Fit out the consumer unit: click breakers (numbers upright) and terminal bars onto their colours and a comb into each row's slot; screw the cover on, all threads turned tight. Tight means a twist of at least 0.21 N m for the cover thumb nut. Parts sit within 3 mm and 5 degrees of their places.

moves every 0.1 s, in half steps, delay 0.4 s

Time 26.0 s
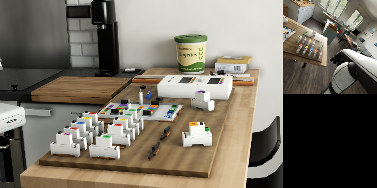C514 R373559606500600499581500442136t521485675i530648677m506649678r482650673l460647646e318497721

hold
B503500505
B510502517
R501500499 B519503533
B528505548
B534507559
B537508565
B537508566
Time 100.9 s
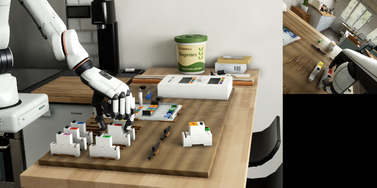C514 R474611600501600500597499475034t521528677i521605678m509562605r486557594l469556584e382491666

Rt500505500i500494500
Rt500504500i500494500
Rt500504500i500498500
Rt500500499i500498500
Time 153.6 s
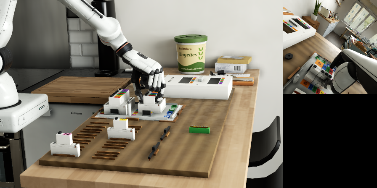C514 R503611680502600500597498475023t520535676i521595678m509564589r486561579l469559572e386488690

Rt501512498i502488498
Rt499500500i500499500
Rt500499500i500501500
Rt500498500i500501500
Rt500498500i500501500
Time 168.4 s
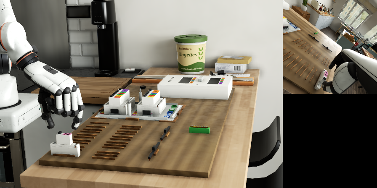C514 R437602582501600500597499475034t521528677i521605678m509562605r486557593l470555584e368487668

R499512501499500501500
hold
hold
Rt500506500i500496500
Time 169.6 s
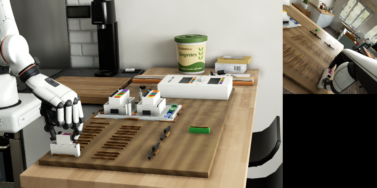C514 R437611582500600499597500475026t521534677i522600678m509562605r486557593l470555584e370489663

Rt502521494i503479494r500500496l501501496
Rt502522495m500500495r500500496l501501496
Ri503479495m500500496r500500496l501501496
Ri502479495m500500496r500501496
Rm500500496r500501496l500501497
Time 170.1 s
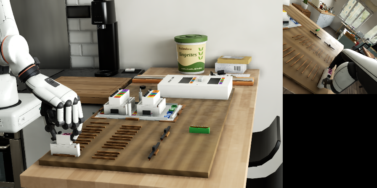C514 R437611582500600499597500475022t521537676i522598677m509562601r486557590l470556581e370489663

Rm500500496r499501496l500500497
Rm500500496r499501496l500501497
Rm500500496l500501497
R501500504
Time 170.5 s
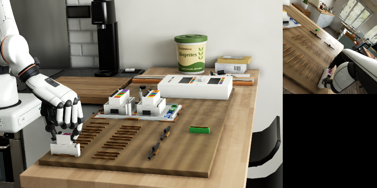C514 R437611582500600499597500475021t521538676i522598678m509562596r486557586l471557577e370489663

Rm500501497r500502498l500501498
hold
hold
R499484501m500501500r499502499
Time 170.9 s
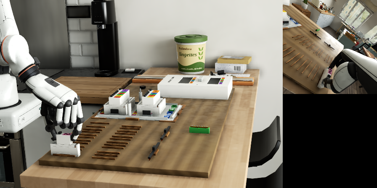C514 R437611582500600499597500475021t521538676i522598678m509562591r486558581l469558573e370489663

R501470504
R515464522
R529468544
R548472570
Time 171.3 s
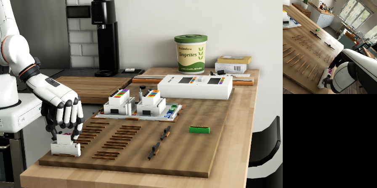C514 R437610583500600499597500475022t522538676i522598678m509564589r486560580l469559572e369488664

R561476591
R566478596
R566478596
R566478596
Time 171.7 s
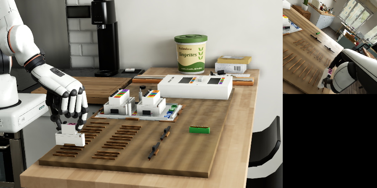C514 R442604589500600499597500475022t521538676i522598678m509564589r485561579l469559572e368487669

R568478598
R568478598
R568478598
R568478598
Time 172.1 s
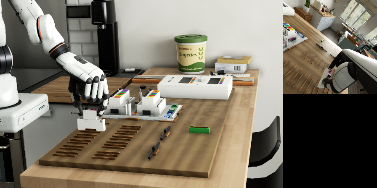C514 R459599613499600499597500475022t522538676i522598678m509564589r485561579l469559572e366484683

R566478596
R568478598
R568478598
R568480598
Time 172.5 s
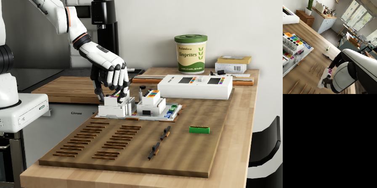C514 R474595634499600499597501475022t522538676i522598678m509564589r485561579l469559572e364483687

R566484596502500496500
R557514586
R548542573
R529558544
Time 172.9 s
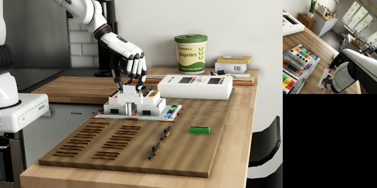C514 R487591653499600499597501475022t522538676i522598678m509564589r485561579l469559572e366483688

R511556517
R499534501
hold
R496498498501500499500
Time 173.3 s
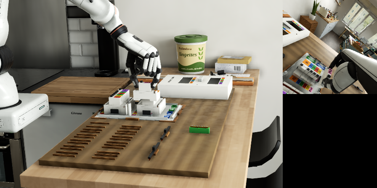C514 R500596670500600498597500475022t522538676i522598678m509564589r485561579l469559572e375485689

R496498498
hold
R499500499
R497512500
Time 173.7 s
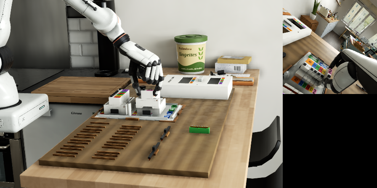C514 R501602671500600499597499475022t522538676i522598678m509564589r485561579l469559572e379486689

R496524501
R499532501
R499534501
R497532500
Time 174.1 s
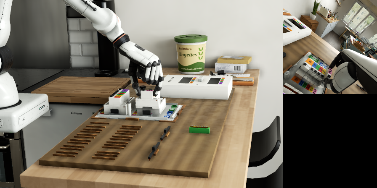C514 R501603671500600499597499475022t522538676i522598678m509564589r485561579l469559572e379486689

R497526500
R496536498
R496544498
R496540498
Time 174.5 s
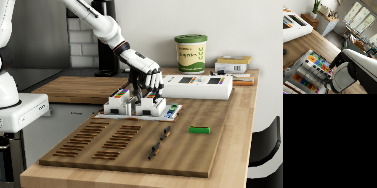C514 R501610672500600499597500475022t521538676i522598678m509564589r485561579l469559572e383487688

R496536498
hold
hold
R494522497
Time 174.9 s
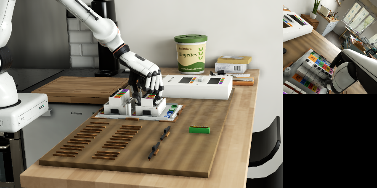C514 R501612672501600499597499475022t520537676i521597677m509564589r485561579l469559572e385487688

R494510497
R496498498
R496490498500498500500
R497490500
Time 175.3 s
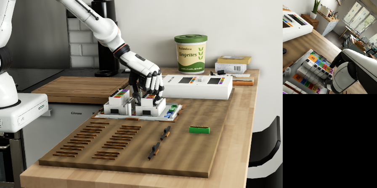C514 R501612672500600500597499475022t520537676i521597677m509564589r485561579l469559572e385488688

hold
hold
Rt501511498i501489498
Rt500501500i500499500
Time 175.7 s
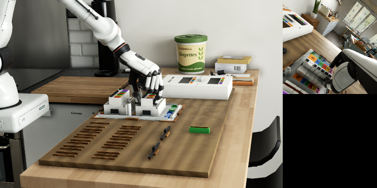C514 R500611672500600500597500476022t521537677i522598678m509564589r485561579l469559572e384487688

Rt500499500i500501500
Rt500499500i500501500
Rt500498500i500502500
Ri500502500
Rt500498500
Rm500499502r500499501l500499501
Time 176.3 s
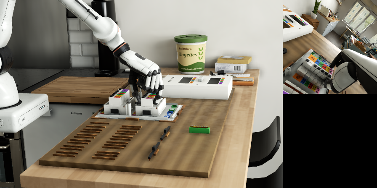C514 R500611672500600499597499476025t521536677i521599678m509564589r485561579l469559572e384487688

Rt500498500i500499500m500499508r500498506l501498505
Ri500499500m500497511r501498505l501496506
R497484497t501495500i500504500m500498511r501498509l500498507
R500458494t501490500i500510500m500500503r501500506l500499504
R517452477t500486500i500514500m500500503r499500505l501500502
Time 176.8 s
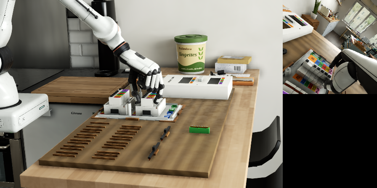C514 R500610672500600499597500476028t521533677i521601678m509564590r485560580l469559572e383487688

R542470448m500501504r499500503l501500502
R561496428500502500500r499500503l501500502
R570510420500502497500r500500503l500500502
R569516418r500499502l500500503
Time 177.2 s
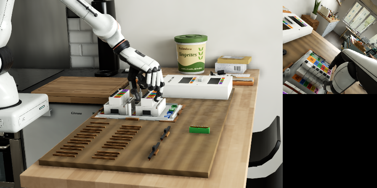C514 R501605671501600499597499476038t522526677i521608678m509562601r487558589l469556580e381486688

R569518418
R569516418l501500502
R568516417497502494500
R567516420
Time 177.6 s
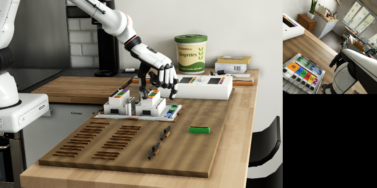C514 R515604655500600500597500476050t521518677i521615678m509562605r486558593l469556582e396492681

R566516421
R558514430
R545512448499502496500
R527506467
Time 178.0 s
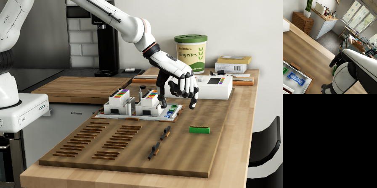C514 R530608637501600500597499475050t521517677i521615678m509562605r486557594l470556584e410503672

R509500486
hold
hold
hold
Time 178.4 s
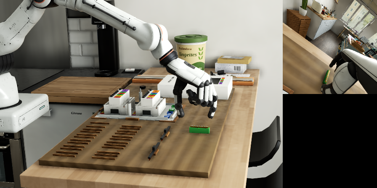C514 R542611625502600500597498475050t521517677i521615678m509562605r486557594l470556584e418512666

R497516497500500497500
R496532493
R495540491499500499500
R496532496
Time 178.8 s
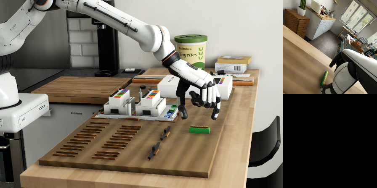C514 R543611623503600499597497475050t521517677i521615678m509562605r486557594l470556585e418513666

R496528501
R497522500
R499510501
hold
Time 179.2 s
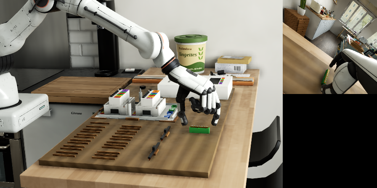C514 R543617621504600499597496475050t521517677i521615678m509562605r486557594l470556585e420515664

hold
Rt501500500
R497502500
R497498500
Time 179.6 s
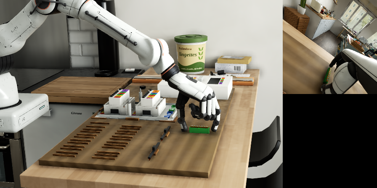C514 R543621621504600499597496475051t521517677i521615678m509562605r486557594l470556585e421516664

R499492501t501500499
R499492501
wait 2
Rt499503501i500497500
Rt499506501i500495500
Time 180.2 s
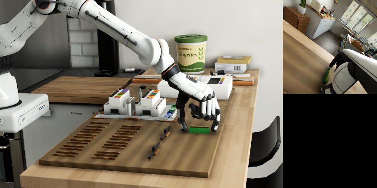C514 R543621621504600499597496475050t522517676i521615678m509562605r486557594l470556585e420516664

hold
Rt500504500i500495500
Rt500504500i500495500
Rt500504500i500495500
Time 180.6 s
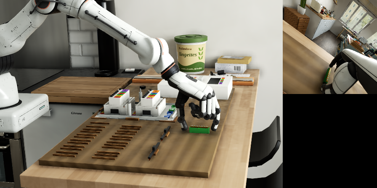C514 R543621621504600499597496475047t521520677i521613678m509562605r486557594l470556585e420516664

Rt500501500i500499500
Rt501507499i501492499m500500498r500500498l500500498
Rt501515497i501485497m500499495r500500496l501500496
Rt501520496i502480496r500500496
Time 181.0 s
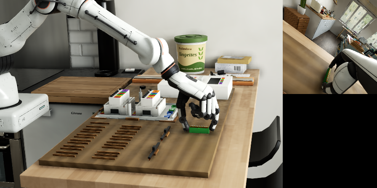C514 R543621621504600499597495475040t521524677i521608678m509562605r486557594l470556585e420516664

Rm500500495r500500496l501501496
Rt501521497i502480497m500500495r500500496l501501496
Rr500501496
Rm500500496r500501496l500501497
Rm500500496r500501496l500501497
hold
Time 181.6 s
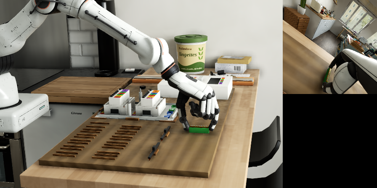C514 R543621621504600499597496475038t521525676i521607678m509562599r486557589l470556580e420516664

Ri503479496m500501496r500501496l500501497
R497496500
hold
Rm500501498r499502498l500501499
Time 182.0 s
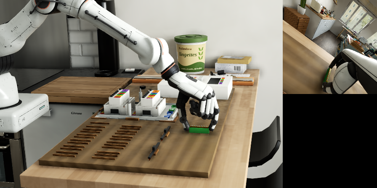C514 R543621621504600499597496475038t521525676i521607678m509562594r486558584l470557576e420516664

R497498500
hold
hold
R497484500
